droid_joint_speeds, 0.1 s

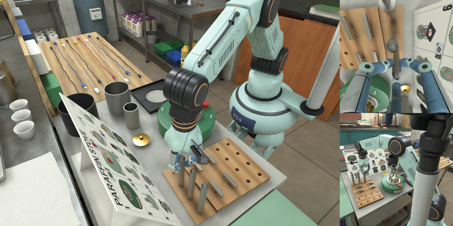R joints -18 31 71 -3 68 57, 545 177 121, -1 0 -100, 78 -62 0, 13, tips 0 -14 146, 13 8 146, -12 7 146. Torso joints 216. Base. Camera 789 478 627, -43 -64 -64, -83 56 0

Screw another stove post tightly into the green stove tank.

[0.00, 0.00, 0.00, 0.00, 0.00, 0.00, 1.00, 0.000, 0.000, 0.000, 0.000, 0.000, 0.000, 0.000, 0.000, 0.000, 0.000, 0.000, 0.000, 0.00]
